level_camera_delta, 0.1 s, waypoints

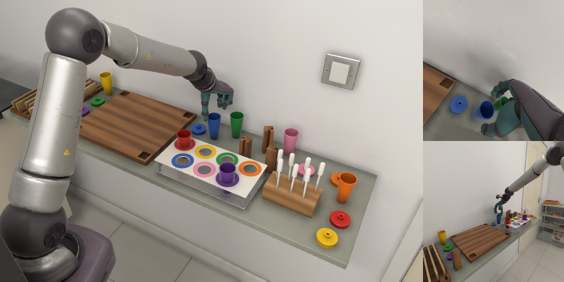R 5 654 956, 0 100 0, 61 0 79, 66, tips 15 6 125, 24 87 125, 6 88 126, -10 40 65, -21 39 59. Base. Camera 762, 0 63 78, 100 1 0

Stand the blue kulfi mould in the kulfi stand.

R500512500500500500492t500504500i500495500m500495500r500500500l500501499 B500500500
